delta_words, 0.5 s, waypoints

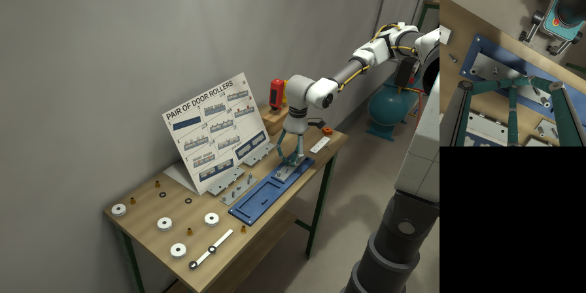R 249 762 928, 1 100 -1, -67 0 -75, 4, tips 0 -8 199, 8 4 199, -8 5 199. Base. Camera 801, -1 60 80, 100 1 0

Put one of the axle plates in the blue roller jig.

R left 1 down 11 away 1 tipnear 4 tipleft 2 close 4t500504499i486496494m514496495 B500500500
